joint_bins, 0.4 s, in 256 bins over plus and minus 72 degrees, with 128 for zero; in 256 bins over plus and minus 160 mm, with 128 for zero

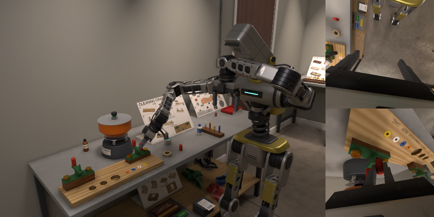R joints 71 66 -91 100 41 -71 93, 504 -427 125, 41 -42 -81, 71 70 0, 20. L joints 116 9 -80 106 -61 95 -79, 277 -38 391, 0 0 -100, 0 100 0, 110. Torso joints 475. Base. Camera 1275 656 773, -62 -72 -31, -75 66 -3

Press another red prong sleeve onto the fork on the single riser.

128 128 128 128 128 128 128 77 128 128 128 128 128 128 128 255 128 128 128 128
